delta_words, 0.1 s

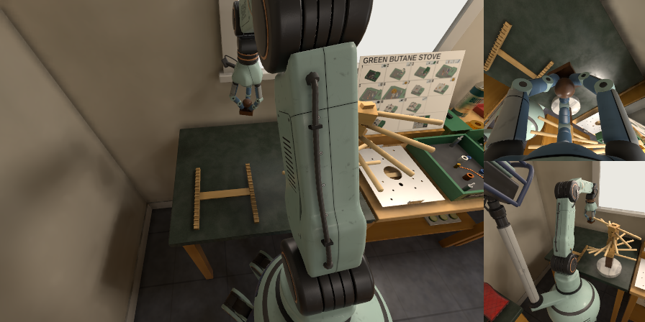R 17 429 595, 0 100 1, 93 0 36, 20, tips 0 -17 146, 15 9 146, -16 9 146. Base. Head -52 51. Camera 682, 0 78 63, 100 0 0

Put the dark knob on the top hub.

R right 25 up 45 near 18 tipaway 0 close 15t500511495i486492492m514492493
